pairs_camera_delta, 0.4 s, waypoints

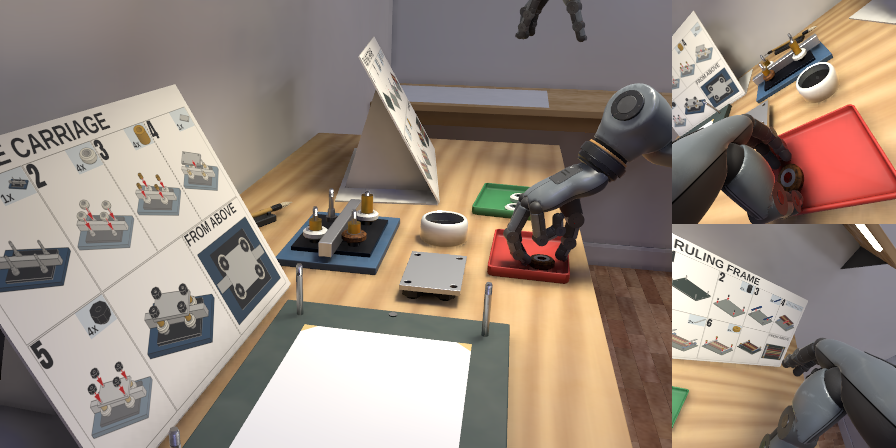R 411 -364 1321, 0 94 34, -74 -23 64, 96, tips 17 -13 122, 29 106 123, 6 107 125, -18 107 121. L 295 39 986, 1 94 33, 100 -2 4, 38, tips 17 -21 123, 26 -75 124, 6 -76 124, -14 -43 57. Camera 395, 0 -94 -34

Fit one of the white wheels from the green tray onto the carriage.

R: position x=-1 y=+0 z=+0 | L: position x=+9 y=-55 z=+33 rotation rx=+0.1 ry=+14.8 rz=+5.3 grip=+12 thumb thumb_x=+0 thumb_y=+6 thumb_z=+0 index index_x=+1 index_y=-5 index_z=+0 middle middle_x=+0 middle_y=-4 middle_z=+0 ring ring_x=+0 ring_y=+2 ring_z=+9
